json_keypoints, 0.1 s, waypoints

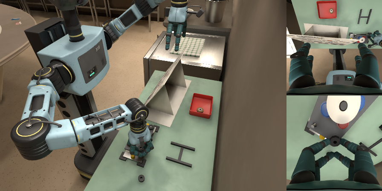R 457 -254 68, 6 -8 -99, 80 59 0, 19, tips 19 -16 131, 19 20 131, -19 6 127, -19 -6 127. L 492 89 401, 0 0 -100, 0 -100 0, 112, tips 19 66 131, 19 -66 131, -19 -66 131, -19 66 131. Base. Camera 640 -609 729, -30 68 -67, 93 37 -5
{"right": {"points": [449.1, -243.5, 187.4, 440.7, -265.3, 68.0, 472.4, -241.9, 68.0], "thumb": [18.6, -15.9, 130.7], "index": [18.6, 19.7, 131.0], "middle": [-18.6, 5.6, 126.6], "ring": [-18.6, -6.3, 126.6]}, "left": {"points": [492.1, 88.5, 521.4, 491.8, 22.8, 401.4, 491.8, 154.5, 401.5], "thumb": [18.6, 66.1, 131.0], "index": [18.6, -66.1, 131.0], "middle": [-18.6, -66.1, 131.0], "ring": [-18.6, 66.1, 131.0]}, "base": [0.0, 0.0, 0.000]}

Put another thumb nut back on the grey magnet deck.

{"right": {"points": [445.4, -244.7, 187.3, 434.5, -259.9, 68.1, 459.8, -255.8, 68.0], "thumb": [18.6, -4.5, 126.6], "index": [18.6, -3.2, 121.7], "middle": [-18.6, -1.8, 122.7], "ring": [-18.6, 1.0, 122.6]}, "left": {"points": [491.3, 87.5, 521.6, 491.2, 21.6, 401.6, 491.2, 153.3, 401.6]}, "base": [-0.2, 0.0, -0.001]}
